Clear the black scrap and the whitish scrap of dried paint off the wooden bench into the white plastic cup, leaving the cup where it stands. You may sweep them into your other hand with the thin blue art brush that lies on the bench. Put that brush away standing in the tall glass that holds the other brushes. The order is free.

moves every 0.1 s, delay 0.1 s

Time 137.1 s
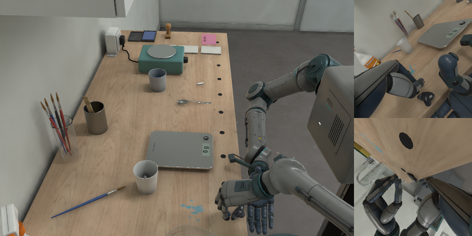C539 R553686391486436424492577436093t515463605i521630599m504632603r487632600l468624577e584696526 L535695392493600507597508476000t539452617i521442622m504440623r488450616l473442608e618641315

L500511501
L500507500
Li500501500
L500501500
hold
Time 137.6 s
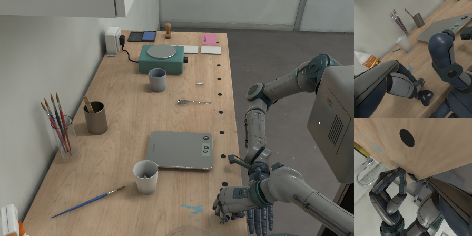C539 R553686391486436424492577437093t515463605i521630599m504632603r487632600l468624577e584696526 L535699392493600507597508476000t539452617i521442622m504440623r488450616l473442608e617642316

hold
L504500501499500497500i500499500
L509500501498500494500
L514499502496500491500
L517498503495500488500
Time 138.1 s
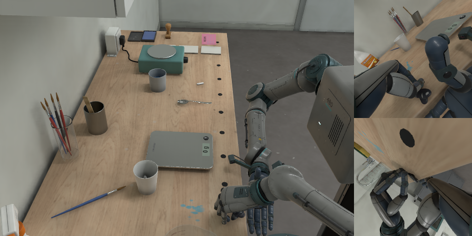C539 R553686391486436424492577437093t515463605i521630599m504632603r487632600l468624577e584696526 L537699392497600505597504476000t539452617i521442622m504440623r488450616l473442608e616641316

L518499503494500487500i500501500
L517499503494500488500
L517499503496500489500e490494504
L517499502497501489500e493498502
L516501501497501491500e495498501
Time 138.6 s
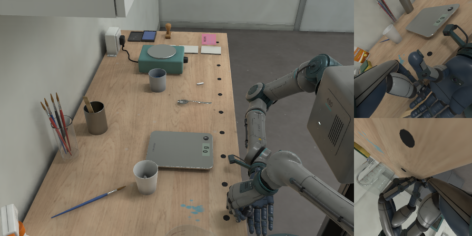C539 R553686391486436424492577437093t515463605i521630599m504632603r487632600l468624577e584696526 L548698393521598495595479477000t539452617i521443622m504440623r488450616l473442608e610637318

L512501500498500493500i500499500
L509501500499500494500
L506501500499500496500
hold
L501500500i500501500
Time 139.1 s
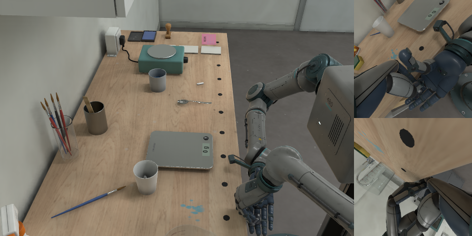C539 R553686391486436424492577437093t515463605i521630599m504632603r487632600l468624577e584696526 L554699393531595493592468477000t539452617i521442622m504440623r488450616l473442608e609636318

hold
hold
L498489497i500499500
L495477492500499501500i500499500
L491465487501496503500
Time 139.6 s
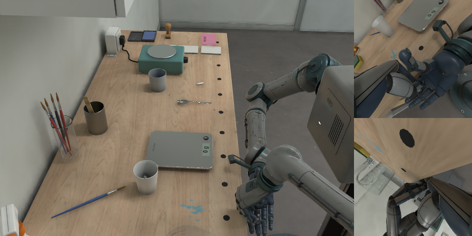C539 R553686391486436424492577437093t515463605i521630599m504632603r487632600l468624577e584696526 L554697393531595492592468477000t539452617i521443622m504440623r488450616l473442608e610635318

R501499500 L490460482501494506500
R501493500 L490460480501492509500
R502486500 L490465479502489511500i500501500
R504478500 L490468479502488512500
R504471499 L492470480502488512500
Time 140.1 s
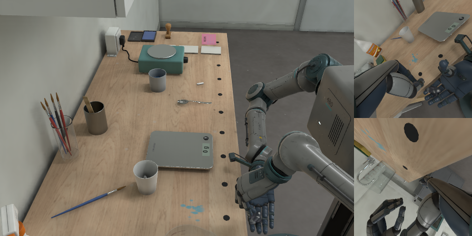C539 R553683391486436424492577437093t515463605i521630599m504632603r487632600l468624577e583696527 L548677384519598498598481489000t539452617i521442622m504440623r488450616l473442608e620637316

R501465499 L493473483501490512500
R497462500 L493477484501491510500i500499500
R490463504500501499500 L494482487501492508500
R481466508501501499500 L495487491501494505500
R472475513503502500500 L497493496500497503500
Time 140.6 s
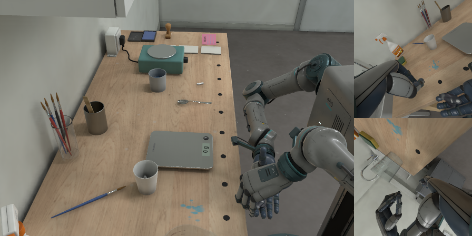C539 R552665392485436424492577437093t515463605i521630599m504632603r487632600l468624577e579692526 L544664375499600504600501508000t539452617i521442622m504440623r488450616l473442608e627641314

R465486516504502500500 Li500501500
R462491518504502499500
R462493518504502499500
R466494516504502500500
R471494514503502500500 Li500499500
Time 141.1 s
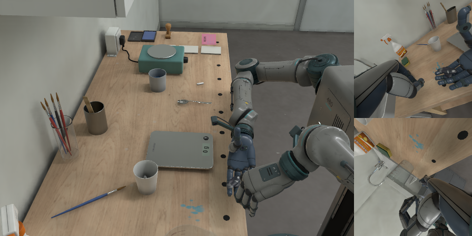C539 R534656400482442421492581443093t515463605i521630599m504632603r487632600l468624577e569669535 L543662374496600504599504511000t539452617i521443622m504440623r488450616l473442608e628642314

R473495513503502500500
R472495514504503500500
R471494514504503500500
R470495514504502499500 Li500501500
R466495516505502499500
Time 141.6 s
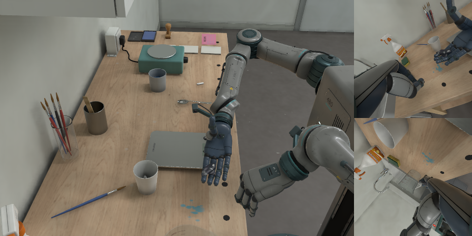C539 R517654408478448418489585449093t515463605i521630599m504632603r487632600l468624577e566635536 L543662374496600503599504510000t539452617i521442622m504440623r488450616l473442608e628641314

R465497516506502499500
R465498515507502499500
R466500514508502499500 Li500499500
R467501513508502498500
R468502512508503498500
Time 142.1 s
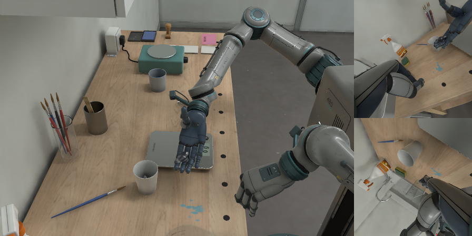C539 R498653417474459413490591460093t515463605i521630599m504632603r487632600l468624577e567616527 L543662374496600503599504510000t539452617i521443622m504440623r488450616l473442608e628641314

R468502512508503498500
R469502511507502498500 Li500501500
R472502510506502499500
R478503508505502499500
R483502507504502499500
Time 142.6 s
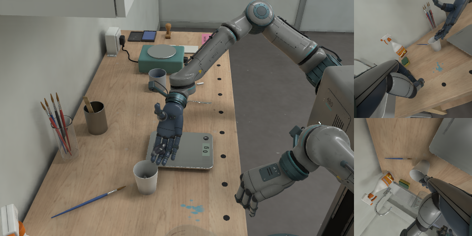C539 R481655423470471409491596472093t515463605i521630599m504632603r487632600l468624577e565610517 L543662374496600503599504511000t539452617i521443622m504440623r488450616l473442608e628641314

R489500504503501500500 Li500499500
hold
R500500500
hold
Li500501500
